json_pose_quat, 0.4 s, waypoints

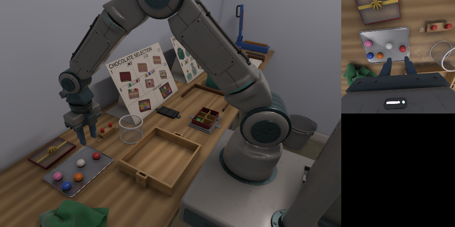R 567 149 120, 0 0 -100, 0 -100 0, 35. Base. Camera 50 521 636, 39 -73 -56, -86 -50 6
{"arm": {"position": [0.567, 0.149, 0.120], "rotation": [0.002, 1.000, 0.001, -0.002], "gripper": 0.035}, "base": [0.000, 0.000, 0.000]}

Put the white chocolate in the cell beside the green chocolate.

{"arm": {"position": [0.587, 0.186, 0.069], "rotation": [0.000, 1.000, 0.001, 0.000]}}
